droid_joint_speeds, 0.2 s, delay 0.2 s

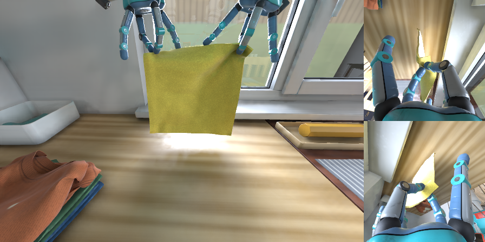R joints 94 49 -74 85 107 -83 -111, 517 -136 265, 0 21 -98, -97 23 5, 0, tips 0 -8 120, 81 0 120, 0 6 119, -81 0 120. L joints 120 34 -113 73 -43 66 89, 527 66 265, -1 -14 -99, 74 67 -10, 1, tips 0 8 120, 75 0 122, 0 -6 119, -75 0 121. Torso joints 399. Base. Head 0 30. Camera 168 0 275, 86 0 -50, 0 -100 0

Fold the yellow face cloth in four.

[-0.11, 0.00, -0.02, 0.10, -0.07, 0.09, 0.05, 1.00, 0.000, 0.000, 0.000, 0.000, 0.000, 0.000, 0.000, 0.000, 0.000, 0.000, 0.000, 0.000, -0.05, -0.01, -0.06, 0.14, -0.06, -0.17, 0.11, 1.00, 0.000, 0.000, 0.000, 0.000, 0.000, 0.000, 0.000, 0.000, 0.000, 0.000, 0.000, 0.000, 0.000, 0.000, 0.000, 0.00, 0.00, 0.00]
